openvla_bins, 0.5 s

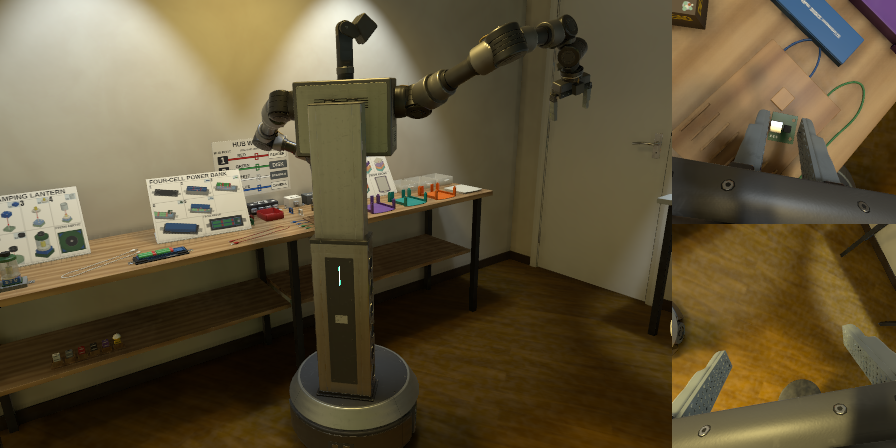R 810 -393 1605, 27 75 61, 93 -37 5, 110. L -25 -105 2272, 25 72 64, 89 9 -45, 28. Base. Camera 623, -4 -96 -28

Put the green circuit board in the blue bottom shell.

128 128 128 128 128 128 255 129 160 138 128 128 128 66 128 128 128
